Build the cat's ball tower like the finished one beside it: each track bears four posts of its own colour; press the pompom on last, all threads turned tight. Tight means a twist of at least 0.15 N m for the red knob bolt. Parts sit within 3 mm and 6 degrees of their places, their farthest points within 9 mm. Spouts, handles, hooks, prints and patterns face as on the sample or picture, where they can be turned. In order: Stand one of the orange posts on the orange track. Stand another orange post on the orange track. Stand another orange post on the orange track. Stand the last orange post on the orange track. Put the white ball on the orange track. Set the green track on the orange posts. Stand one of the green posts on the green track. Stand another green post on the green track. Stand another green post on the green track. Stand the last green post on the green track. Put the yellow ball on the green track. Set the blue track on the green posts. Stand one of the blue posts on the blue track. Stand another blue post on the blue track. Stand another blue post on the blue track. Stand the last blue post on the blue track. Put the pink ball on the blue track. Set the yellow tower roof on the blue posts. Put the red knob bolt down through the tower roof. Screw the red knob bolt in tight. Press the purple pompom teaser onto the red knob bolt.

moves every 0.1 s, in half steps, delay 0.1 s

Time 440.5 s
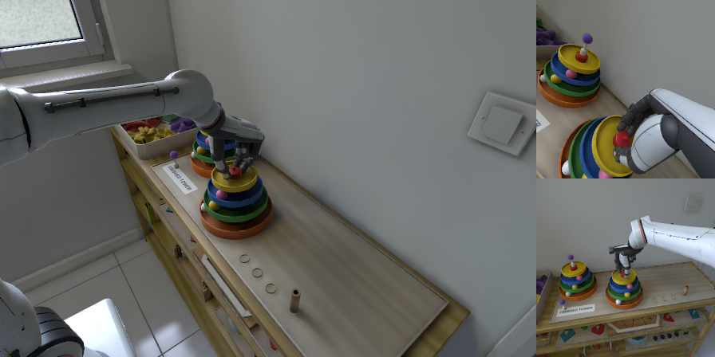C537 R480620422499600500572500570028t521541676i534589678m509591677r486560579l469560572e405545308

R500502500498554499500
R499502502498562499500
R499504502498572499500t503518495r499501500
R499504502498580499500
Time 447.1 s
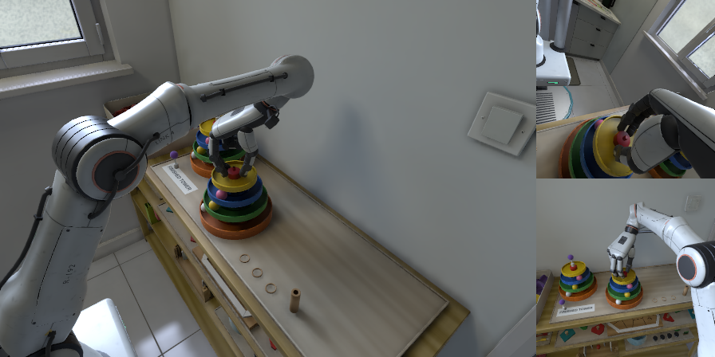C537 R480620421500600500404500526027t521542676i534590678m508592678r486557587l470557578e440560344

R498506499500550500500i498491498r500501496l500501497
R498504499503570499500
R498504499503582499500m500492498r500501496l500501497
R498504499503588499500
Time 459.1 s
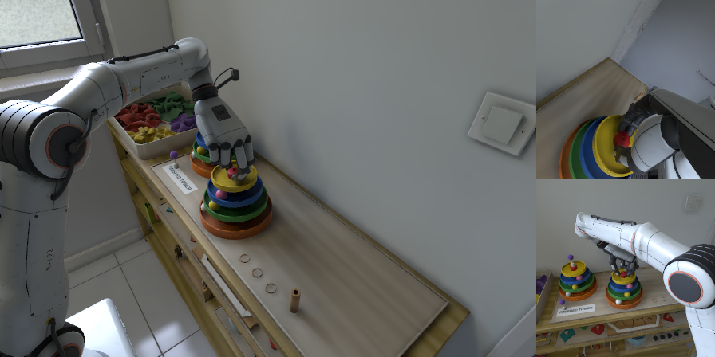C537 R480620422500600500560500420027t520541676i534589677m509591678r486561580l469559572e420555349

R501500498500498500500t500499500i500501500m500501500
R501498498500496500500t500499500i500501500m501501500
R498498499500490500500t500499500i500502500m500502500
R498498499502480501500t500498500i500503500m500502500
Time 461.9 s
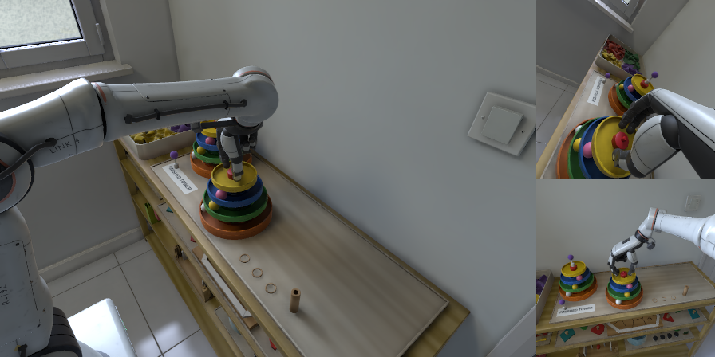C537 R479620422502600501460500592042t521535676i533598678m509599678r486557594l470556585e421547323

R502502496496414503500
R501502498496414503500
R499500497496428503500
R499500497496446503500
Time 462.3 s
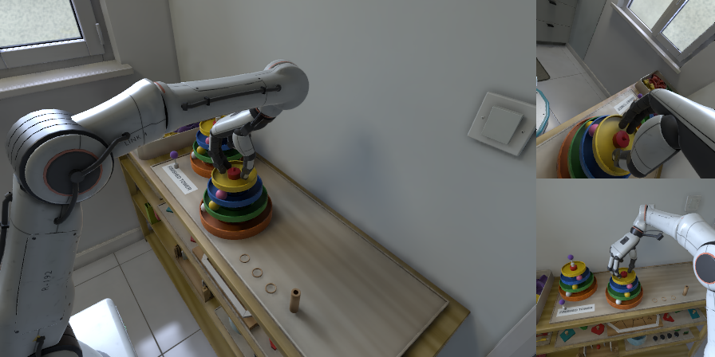C537 R480620421502600502412500548042t521535676i533598678m509599678r486557594l470556585e435555338

R499500497496468503500
hold
hold
hold
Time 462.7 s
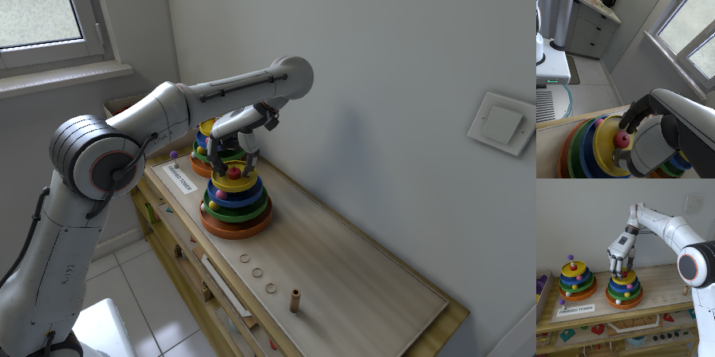C537 R480620421500600501403500523042t521535676i533598678m509599678r486557594l470556585e441560345

Rt500503500i500497500m500496500
R499498497t500504500m500495500
Ri500497500m500495500
Rt500503500i500497500m500495500
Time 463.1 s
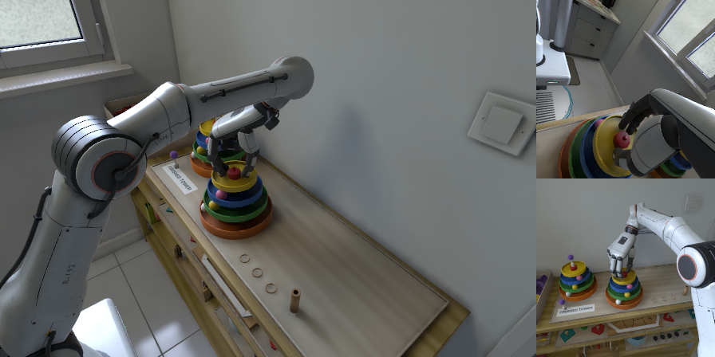C537 R480620421500600500403500524037t521537676i533596678m509595678r486557594l470556585e441560345

Rt500503500i500497500m500495500
Rt500503500i500497500m500501500
Rt500498500i500497500
Ri500496500
Rt500502500i500501500m500498500
Rt501509498i500498499m500495498r500500497l500500498
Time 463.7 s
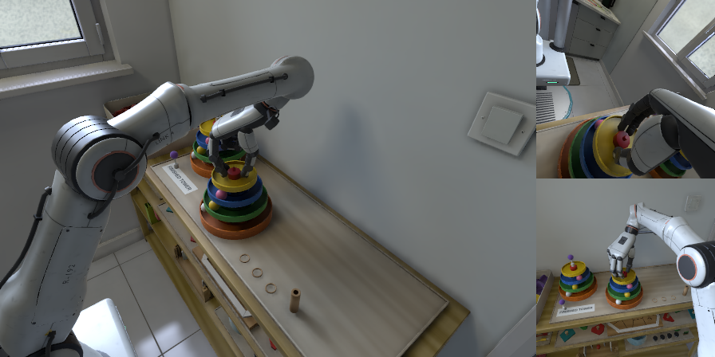C537 R480620421500600500403500524031t521540676i533592678m509593678r486557594l470556584e441560345

Rt501515497i499495499m500493498r500500496l500500496
Rt501514497i499494499m500493498r500500496l501500496
R499500497500504500500m500492498r500500496l501501496
R498504499500518500500t501514497i499493498m499491497r500500496l501501496
R498506499500538500500t501515496r500501496
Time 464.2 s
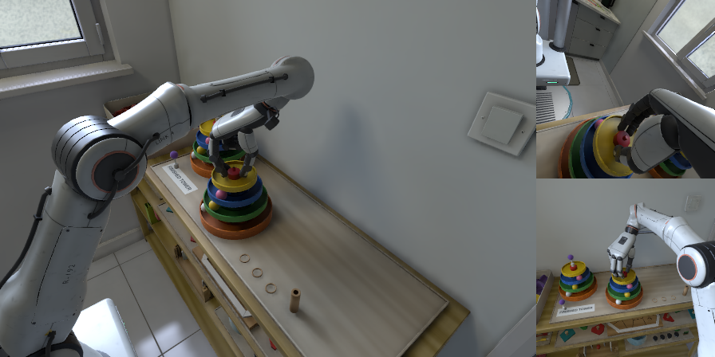C537 R480620421500600500404500527028t521542676i533591678m509592678r486557588l470557579e440559344

R498504499501562498500t501517496i499493498r500501496l500501497
R498504499501578498500r500501496l500501497
R496504498503584499500r500501496l500501497
R498504499503584499500
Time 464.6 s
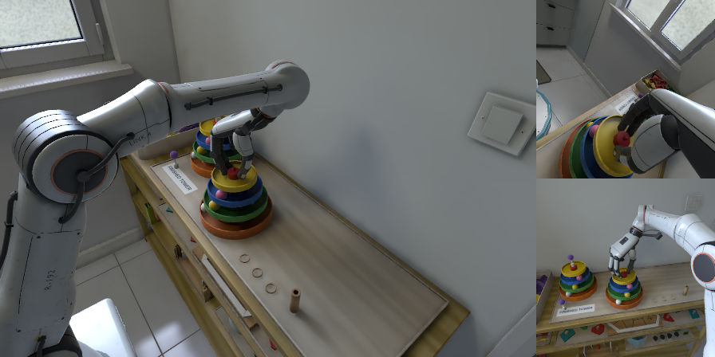C537 R480621421500600498426501568028t521542676i533590678m508591678r486558583l470558575e430551332

R498502499503586499500r499502498l500501498
R498502499504584497500
R497502501504574497500
R499500502504568497500r500502498
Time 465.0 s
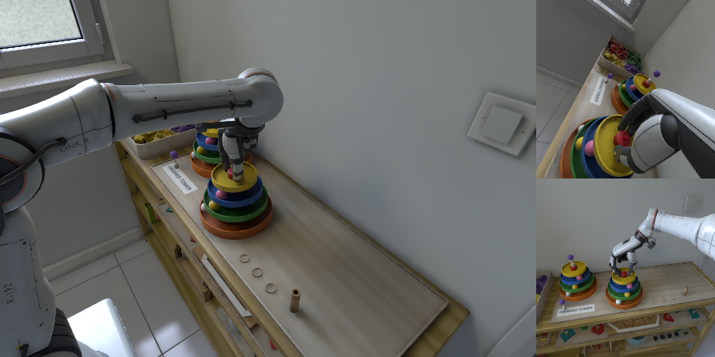C537 R479621421499600498480501598028t521542676i533590678m508591678r486560580l469559573e416546319

R499500502504564497500
R499500502502560496500
R501500503502554496500
R501500503501554498500
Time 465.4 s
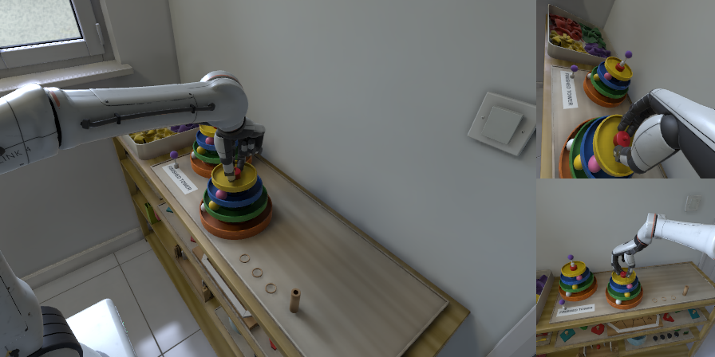C537 R479621422499600499526501597028t521541676i533590677m508591678r486561579l469559572e407545312

R502500501501552498500
R502500501502550496500
R502500501502550496500
R502500501501550498500
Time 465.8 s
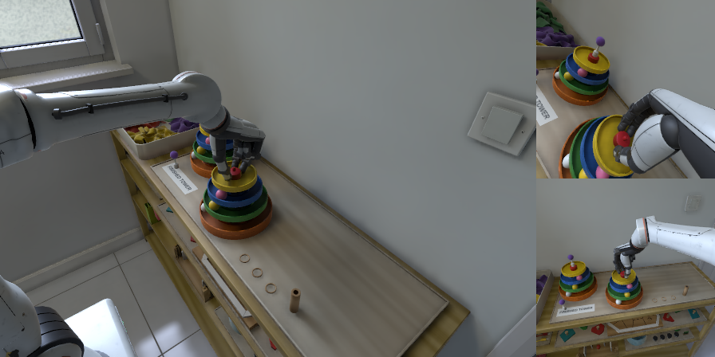C537 R479621422499600500560501580028t521541676i533590677m508591678r486561579l469559572e405545308

R504500502500554500500
R502500501499556497500
R502502501499564497500
R502502501499572497500
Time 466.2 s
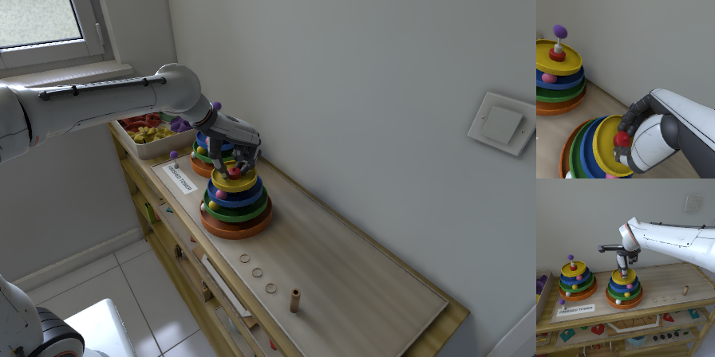C537 R480621422499600500587500548028t521541676i533590678m508591678r486561579l469559572e406545311

R500504500498578499500
R500504500498582499500
R500504500498586499500
R502506501497588501500
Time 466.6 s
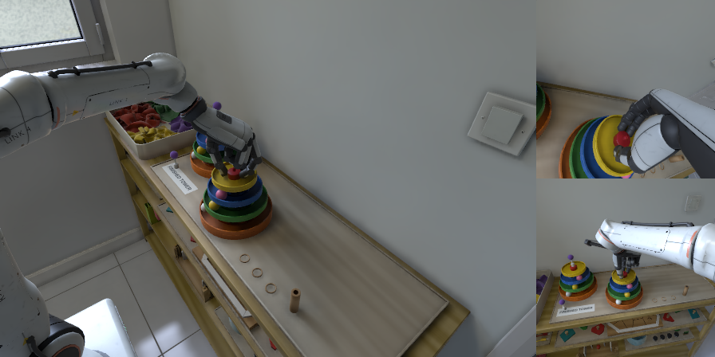C537 R480621422500600501600500491028t521542676i533590678m508591678r486561579l469559572e411546325

R502506501497586501500
R502506501497588501500
R503506499499572502500
R503506499499556502500
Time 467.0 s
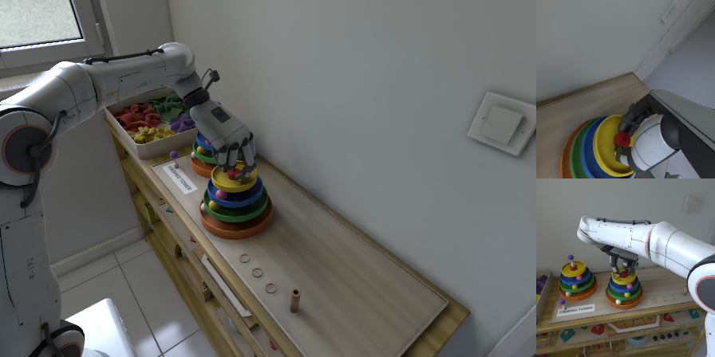C537 R480621422501600501574500433027t520542676i533590678m508592678r486561579l469559572e418552344

R502506496499532502500
R501504498499512502500
hold
hold
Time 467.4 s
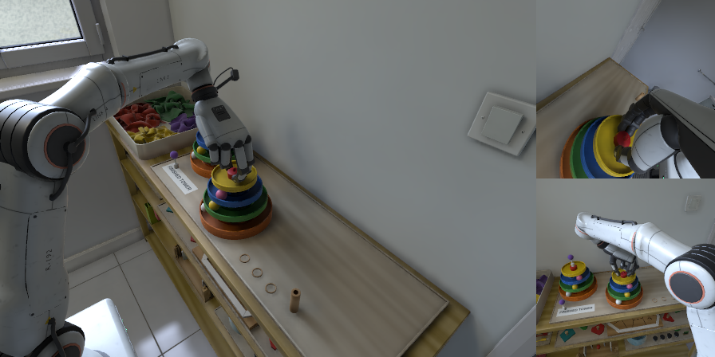C537 R480621422501600501560500420027t520542676i533590678m508592678r486561579l469559572e420555348

R501502498t502512497i499495499m500494498
R501500498t501503499i500499499m500498499
R501498498t500499500i500501500m500501500
R499496497500496500500t500499500i500501500m500501500
R498496499500490500500t500499500i500502500m500502500
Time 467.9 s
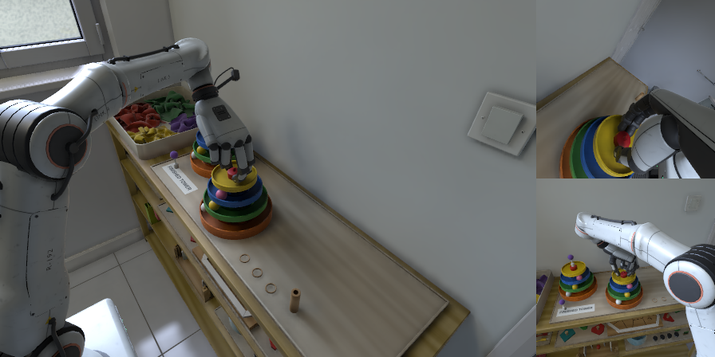C537 R480621422500600500560500420031t520540676i534591678m508593678r486561579l469559572e420555348

R498498499500480500500t500498500i500503500m500502500
R498498499500454500500t500494500i500506500m500505500r500499502l500499502
R496496498500428500500t501495500m500506500r500498506l500498505
R496494495501412498500m501503500r500495507
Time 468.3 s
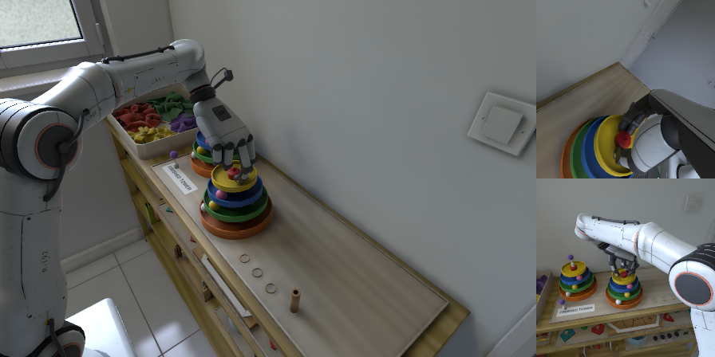C537 R480621423500600500574500433037t520537676i534595678m508596678r486561580l469559573e418552344

R497494496503406499500t501499500r500498508l501498507
R497494496503404499500l501500505
R500494496503402499500m500499500r500501505l500501504
R500492496504408497500r500500503l500500502
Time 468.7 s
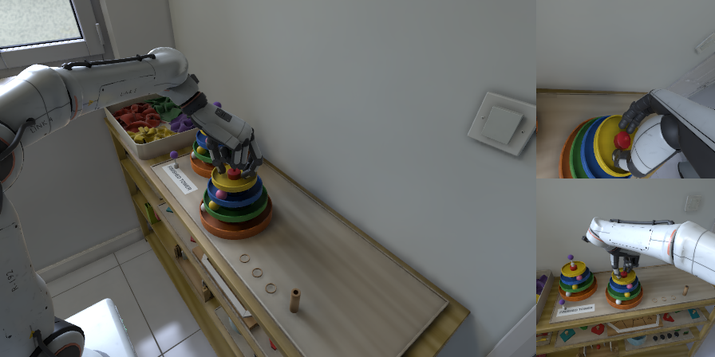C537 R480620423499600498600501504043t521534676i534598678m509599678r486558590l469557581e409545319

R502492496505420498500r500500503l501499502
R502494496504434500500
R504496497503440499500r500500501l501499501
R502496496503444499500l500499501
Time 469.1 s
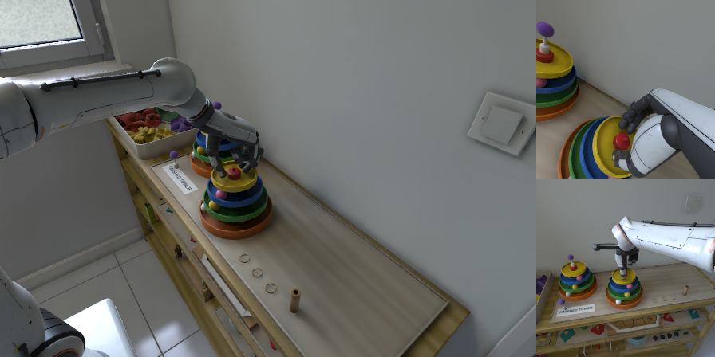C537 R480620423500600498581501558043t521534676i534598678m509599678r486557593l470556584e406545310

R502496496504448500500
R501496498504448500500
R499496497502448501500
R499498497502448501500
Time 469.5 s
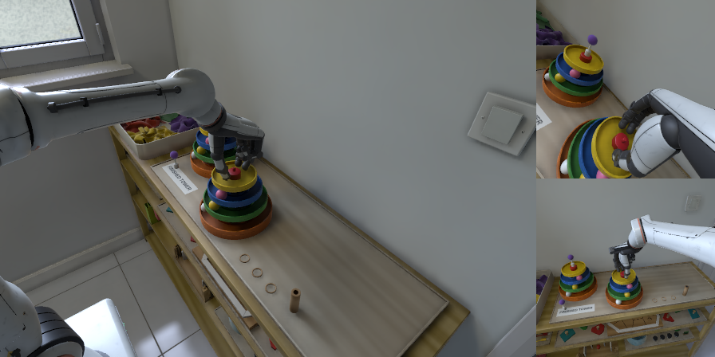C537 R480620423500600499556500583043t521534676i534598678m509599678r486557594l469555584e405545309

R501498498502448501500
R500498496502448501500
R499498497502446501500
R499500497501442503500
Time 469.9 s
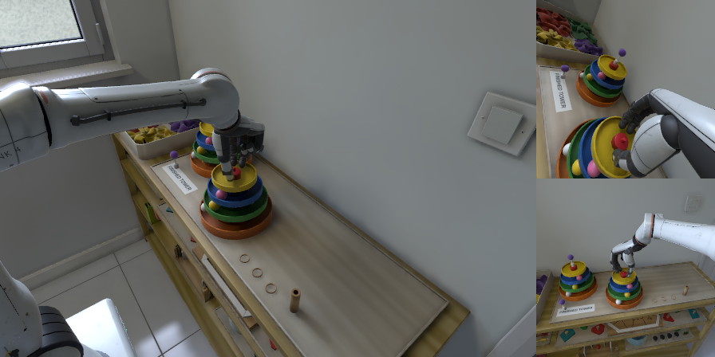C537 R480619422501600500515500599043t521534676i534598678m509599678r486557594l469555584e410545314

R502500496499436502500
R502502496499430502500
R499502497499424502500
R500502496499418502500
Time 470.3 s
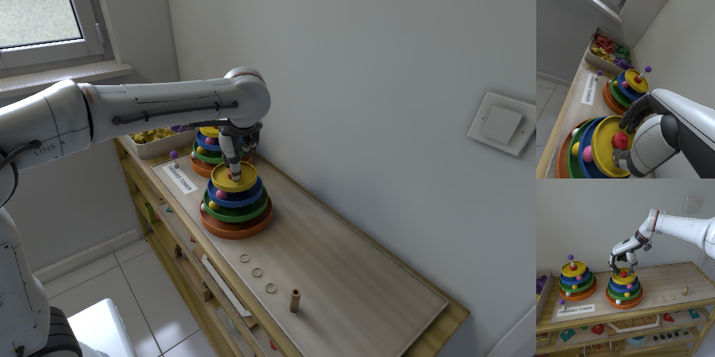C537 R480620422502600500466500594043t521534676i534598678m509599678r486557594l469555584e421547324

R502500496498414504500
R501500498496414503500
R501502498496416503500
R499500497496428503500
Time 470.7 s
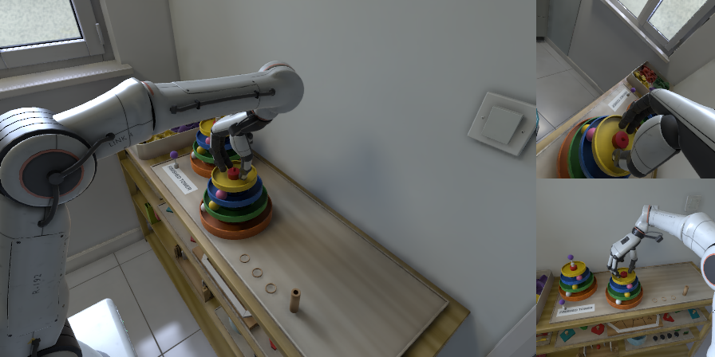C537 R480620422502600501421501562043t521534676i534598678m509599678r486557594l469555584e432552334

R501500498496444503500
R499500497496468503500
R499500497
R499498497
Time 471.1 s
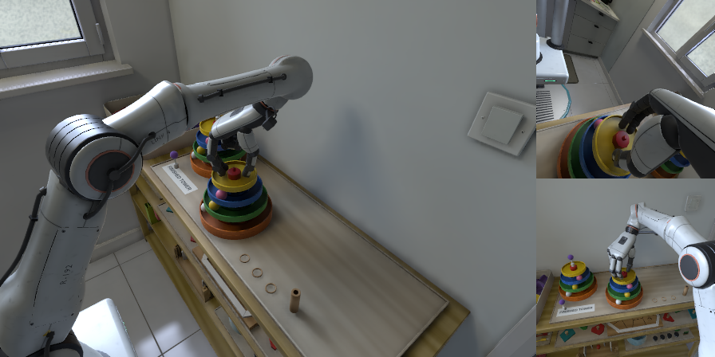C537 R480620421501600501403500523043t521534676i534598678m509599678r486557594l469555584e440560345

hold
Rt500501500m500498500
Rt500505500i500496500m500495500
Rm500495500
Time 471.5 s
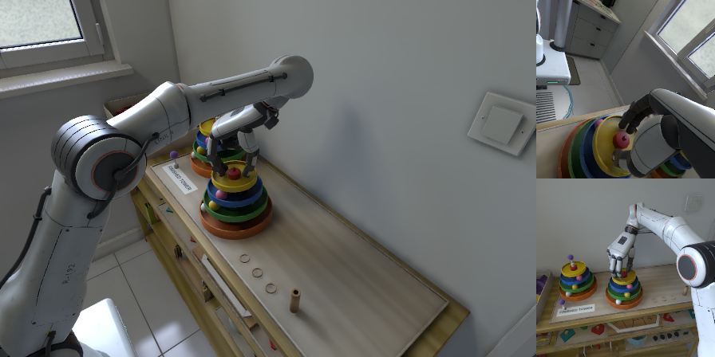C537 R480620421500600500403500524041t521535676i534598678m509597678r486557594l469555584e441560345

Rt500504500i500496500m500495500
Rt500504500i500496500m500495500
Rm500495500
Rt500499500i500496500m500500499
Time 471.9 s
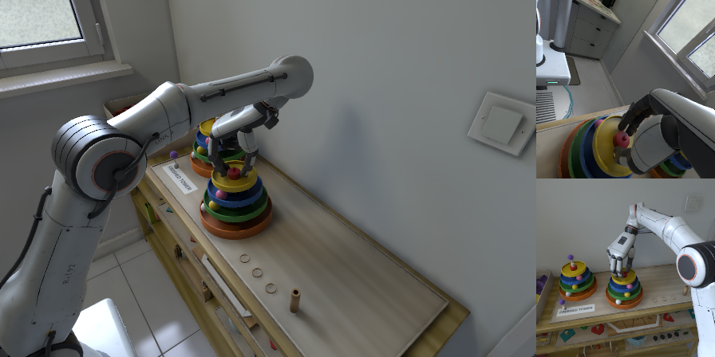C537 R480620421500600500403500524031t521539677i534591678m509592679r486557594l469555584e441560345

Ri500496500
Rt500503499i500501500m500497499
Rt501510498i499498499m500494499r500500498l501501498
Rt501514497i499495498m500492498r500500496l501501496
R499502497500512500500r500500496l501501496
R498508499500528500500r500500496l501501496
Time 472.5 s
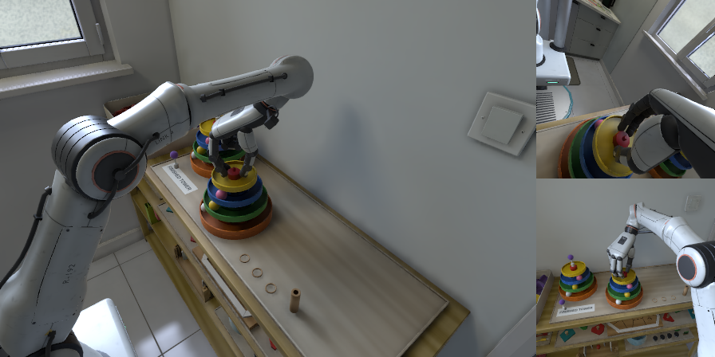C537 R480620421500600500404500527028t521541676i534590677m509591678r486557590l470556581e440559344

R498508499500552500500t501514497i499495499m499492497r500500496l501501497
R498506499502572501500t502516496i499494499m499491497r500501496l501501497
R496504498503584499500t502517496r500501496l500501497
R497504496503588499500i499494498r499501496l500501497
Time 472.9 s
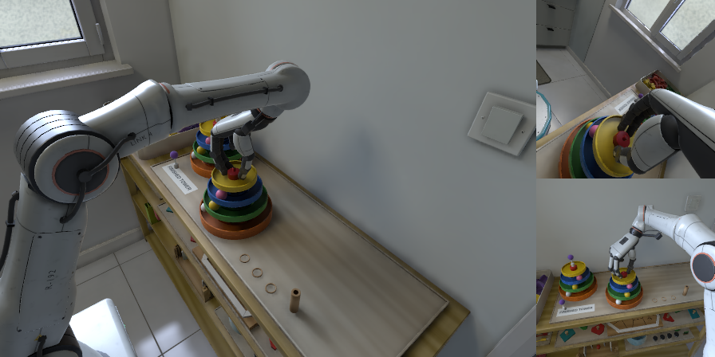C537 R480621422499600499422500562028t521541676i533590677m509590678r486558586l470557577e435554337

R496504498504588497500r499501496l500501497
R496504498504586497500m500491497r499501497l500501497
R496502498504572497500
R496504498503556499500r500502498l500501499
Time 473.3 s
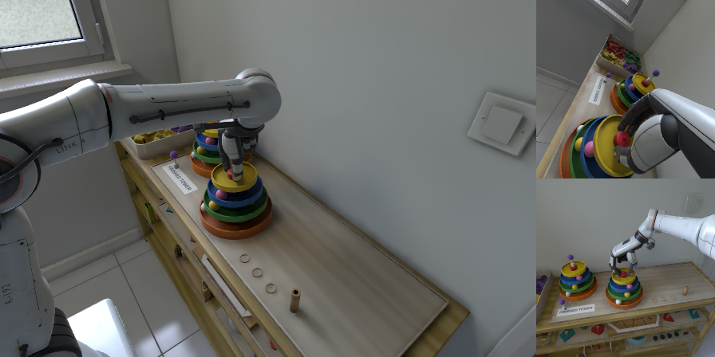C537 R479621422500600499480501598028t521541676i533590677m509590678r486559581l469559573e417546320

R496504498503534499500
R496504498503516499500
R498504499
hold
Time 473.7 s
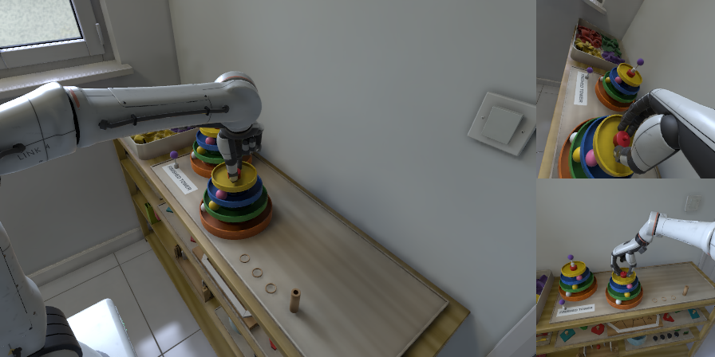C537 R479621422500600500496500600028t521541676i534590677m509591678r486560580l469560572e413545317

hold
R498504499500514500500
R498504499500532500500
R498502499501544498500
R498502499501550498500
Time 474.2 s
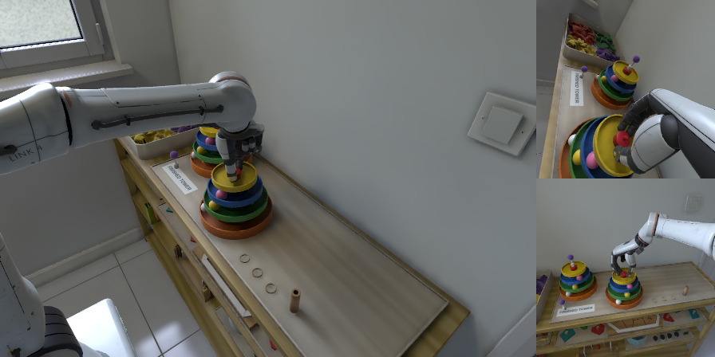C537 R479621422500600500507500600028t521541676i534590677m509591678r486560580l469560572e411545315

R498502499500552500500
R497502501500550500500
R497502501501550498500
R499500502501552498500
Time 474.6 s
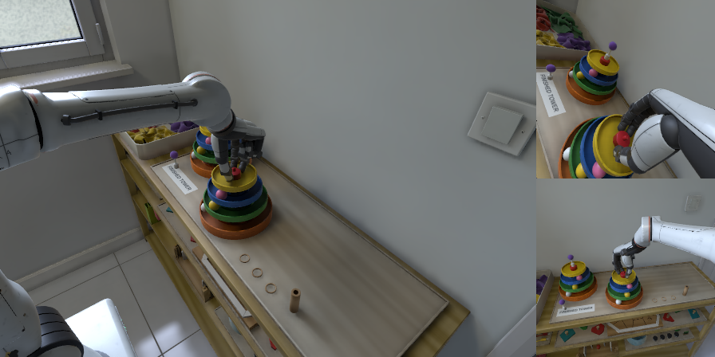C537 R480621422500600499547501588028t521541676i534590677m509591678r486560580l469560572e405545309

R499500502500552500500
R499500502500552500500
R499502502501554498500
R499502502501554498500
